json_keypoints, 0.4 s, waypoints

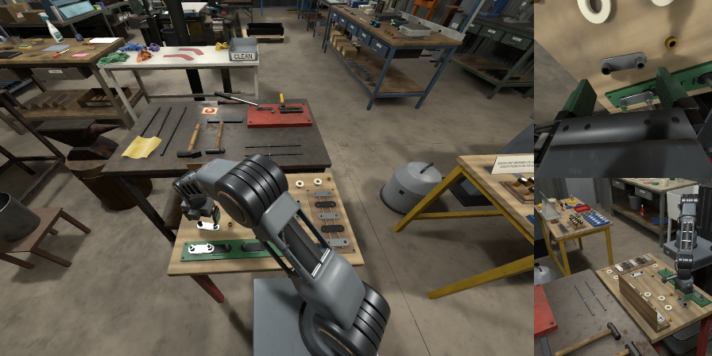R 406 383 77, 0 0 -100, -21 -98 0, 94. Base. Camera 18 163 724, 66 -3 -75, -5 -100 0
{"arm": {"points": [405.9, 383.8, 196.7, 417.5, 438.8, 76.4, 393.9, 327.8, 76.9]}, "base": [0.0, 0.0, 0.000]}

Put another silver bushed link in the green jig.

{"arm": {"points": [404.7, 384.5, 140.2, 416.2, 439.5, 20.0, 392.7, 328.5, 20.5]}, "base": [0.1, 0.0, 0.000]}
